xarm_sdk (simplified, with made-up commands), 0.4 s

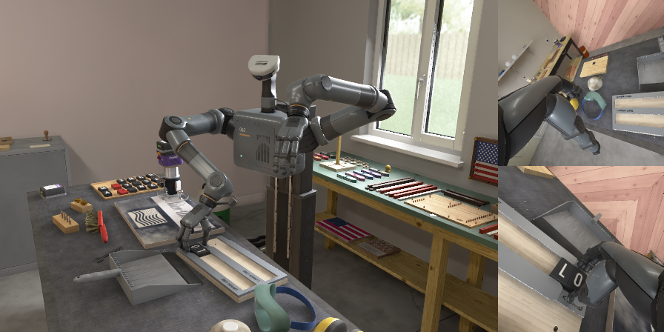R 533 117 38, 2 -1 -100, 99 -12 3, 56, tips 17 10 123, 27 82 125, 6 82 125, -13 40 64. L 427 413 358, 0 0 -100, -90 -43 -1, 96, tips 17 13 122, 29 -106 123, 6 -107 125, -18 -107 121. Base. Camera 1333 1165 674, -68 -68 -27, -71 71 1
right.set_servo_cartesian([533.2, 117.0, 38.4, 178.5, 0.5, 83.0])
right.set_gripper_position(494)
right.move_thumb(17.2, 9.6, 123.4)
right.move_index(26.7, 81.5, 124.5)
right.move_middle(5.6, 82.2, 124.8)
right.move_ring(-13.2, 40.3, 64.0)
left.set_servo_cartesian([427.0, 412.8, 358.0, -179.7, 0.1, -64.3])
left.set_gripper_position(850)
left.move_thumb(16.9, 12.6, 122.0)
left.move_index(29.1, -106.0, 123.5)
left.move_middle(5.6, -106.9, 124.6)
left.move_ring(-18.0, -107.0, 121.0)
base.move(0.0, 0.0, 0.0)

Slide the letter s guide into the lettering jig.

right.set_servo_cartesian([531.7, 115.5, 78.1, 178.5, 0.6, 81.6])
right.set_gripper_position(489)
right.move_thumb(16.5, 10.9, 123.4)
right.move_index(26.3, 81.6, 124.5)
right.move_middle(5.6, 82.5, 124.8)
right.move_ring(-13.1, 40.4, 66.8)
left.set_servo_cartesian([427.1, 412.9, 357.9, -179.7, 0.2, -64.3])
base.move(-0.1, 0.0, 0.0)
